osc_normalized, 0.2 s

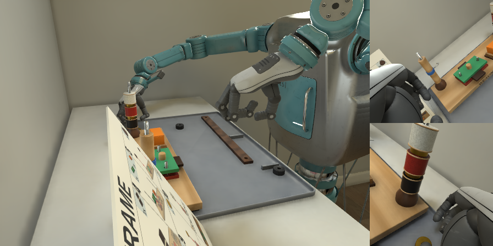R 632 -190 38, -14 35 -93, 91 42 2, 24, tips 16 20 106, 17 74 107, 6 44 74. L 469 280 198, -3 -19 -98, -99 15 0, 17, tips 17 -24 106, 17 -70 107, 6 -44 74. Base. Camera 708 698 384, -26 -89 -37, -96 28 -1

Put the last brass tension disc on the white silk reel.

[-0.012, -0.007, -0.010, 0.034, 0.034, -0.003, 0.55, -0.001, -0.004, 0.006, 0.001, 0.000, 0.005, 0.000, 0.000, 0.005, 0.000, 0.000, 0.000, 0.000, 0.000, 0.000, 0.63, 0.000, 0.000, 0.000, 0.000, 0.000, 0.000, 0.000, 0.000, 0.000, 0.000, 0.000, 0.000]
